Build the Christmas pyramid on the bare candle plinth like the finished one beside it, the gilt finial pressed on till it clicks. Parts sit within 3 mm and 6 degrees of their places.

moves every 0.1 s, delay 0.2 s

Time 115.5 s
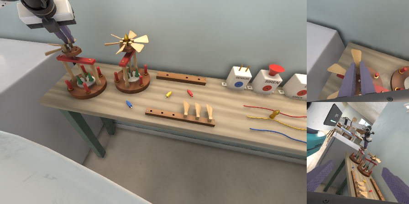C548 R586549258413507548541457580128e608580171 L415562384481579559595500530011e378530292 E524549

hold
hold
hold
hold
hold
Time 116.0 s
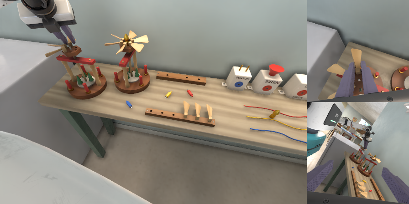C548 R586549258413507548541457581128e608580171 L415562384481579558595500530017e379530292 E524549

hold
L502488495
L506476488500501500500
L516477481500502500500
L525487475500503500500
L534497471500504500500
L541505470500505500503
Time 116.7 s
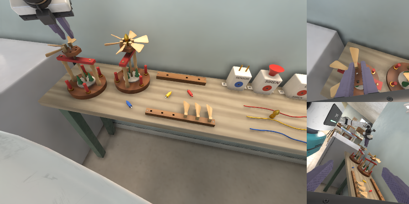C548 R586549258413507548541457581128e608580171 L420554378482579559596500529017e379528292 E524549

L544511471500505500500e509493509
L545514473500505500504
L546514474500506500500
L546516475500507500500
L546517476500507500500
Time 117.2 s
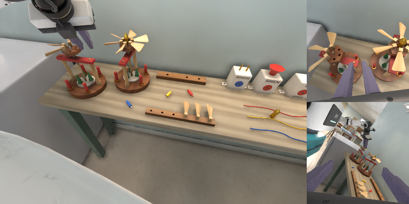C548 R586549258413507548541457581128e608580171 L446558361488578561598500518021e384525298 E524549

L547517477500507500503
L548517478500507500500
L548517478500507499500e534494524
L547517479500507499500e537492522
L547517479500507500503
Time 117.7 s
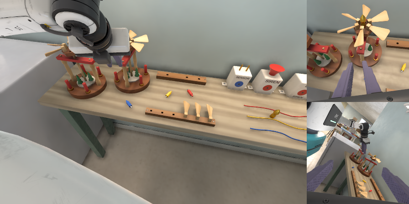C548 R586549258413507548541457581128e608580171 L469567349495578563600501507024e395523309 E524549

L548518480500507500500
L548518481500507499500
L548519481500507499500
L547519481500507500500
L547521482500507500500e548507508
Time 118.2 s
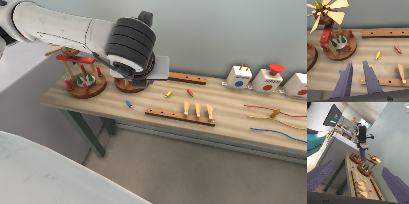C548 R586549258413507548541457581128e608580171 L498577337504577564600500493027e425523322 E524549

L547523483500506499500e548508504
L546526485500505499500
L542529487500505499500
L535533492500505499500
L526535499500505499500
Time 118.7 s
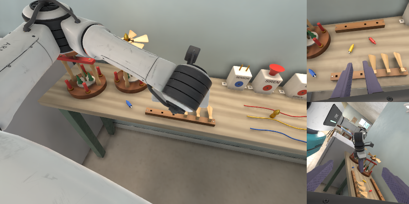C548 R586549258413507548541457581128e608580171 L521590329510577563599501484027e447527324 E524549

L514532504
L505524507
L501513505
hold
hold
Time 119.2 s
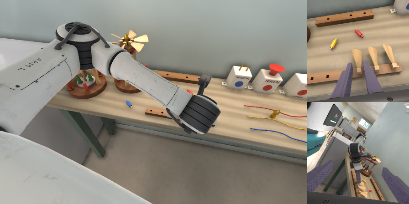C548 R586549258413507548541457581128e608580171 L530606329514577562598500478027e457538323 E524549

hold
L501499500
L502499500500500500473
hold
hold
hold
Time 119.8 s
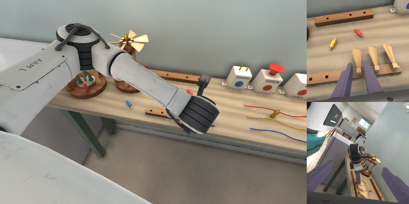C548 R586549258413507548541457581128e608580171 L531606329514577562598500478027e457538323 E524549

hold
hold
L500498500
L500488501e501489500
L498475501500501500500
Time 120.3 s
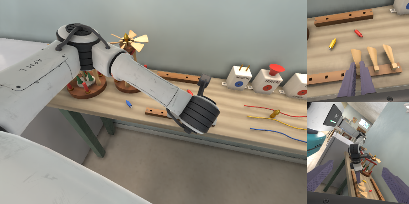C548 R586549258413507548541457580128e608580171 L531606329514577562598500478011e457538323 E524549

L490465505500502500500
L481460510500503501500
L474459514500504500500
L469462516500504500500
L465465518500505501500
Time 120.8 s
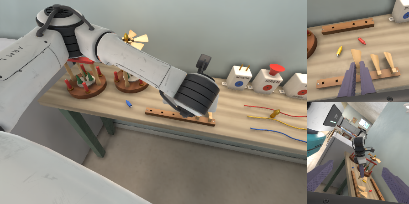C548 R586549258413507548541457581128e608580171 L527591332516577562597500475011e450528324 E524549

L464466519500505501500
L463467519499505500500e444487486
L462469519499506500500
L462470519500506500500
L461471520500506501500
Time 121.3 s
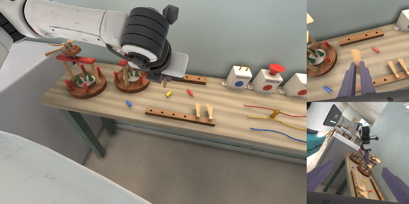C548 R586549258413507548541457580128e608580171 L508571341522577560594500466011e420520321 E524549

L460472521500506501500
L460473521499506501500
L459474521499506500500
L459476521500506500500
L458477521500507501500
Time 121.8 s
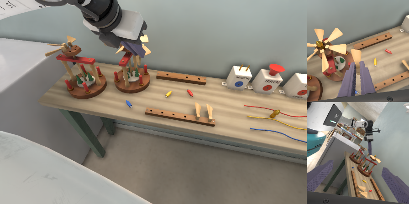C548 R586549258413507548541457580128e608580171 L484554353529578555589500454011e391522304 E524549

L457479522500507501500
L456481523500506501500
L455484523500506501500
L455488523500506501500
L454492523500505501500
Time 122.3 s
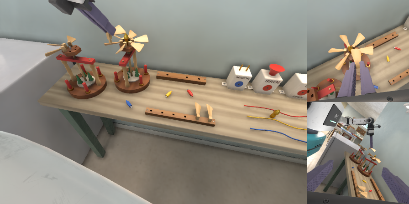C548 R586549258413507548541457580128e608580171 L460542365535579551582499443011e381526294 E524549

L453498523500505501500
L454505523501505501500
L458516522501504500500
L464525519500503500500
L476531512500503501500
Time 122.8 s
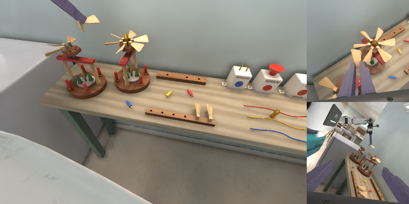C548 R586549258413507548541457580128e608580171 L435541378540579547576500435011e377528290 E524549

L489531505
L496519501
hold
hold
hold
